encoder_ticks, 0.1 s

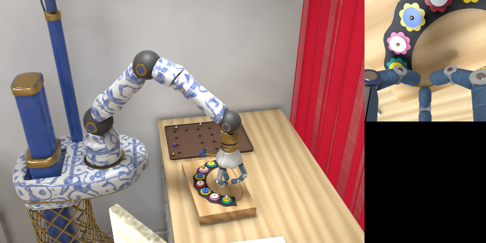R joints 27 35 -3 89 3 55 -72, 507 -251 928, 1 1 -100, 77 64 1, 16, tips 0 -16 132, 14 8 132, -14 8 132. Torso joints 521. Base. Camera 245 -1366 1871, 8 85 -52, 99 -12 -4
2357,2451,2009,3065,2083,2673,1233,16,0,-16,132,14,8,132,-14,8,132,521,0,0,2048

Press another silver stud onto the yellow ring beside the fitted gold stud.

2294,2435,2012,3094,2080,2660,1311,18,0,-17,133,15,8,133,-15,9,133,521,0,0,2048
